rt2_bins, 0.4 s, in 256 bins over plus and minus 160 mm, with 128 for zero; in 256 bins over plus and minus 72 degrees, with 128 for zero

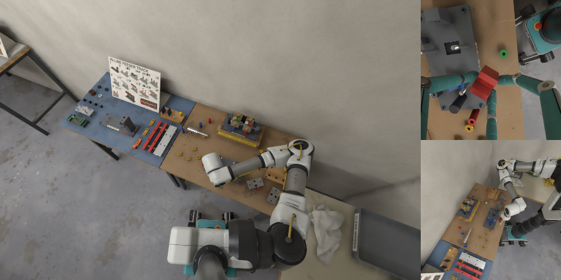R 344 -18 115, 8 -9 -99, -53 84 -12, 24, tips 0 -28 200, 12 8 200, -12 8 200. Base. Camera 40 -1 1171, 45 3 -89, 5 -100 0

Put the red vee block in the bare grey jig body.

0 169 82 133 128 128 64 241 128 128 128 128 128 128 128 128 128 128 128 128
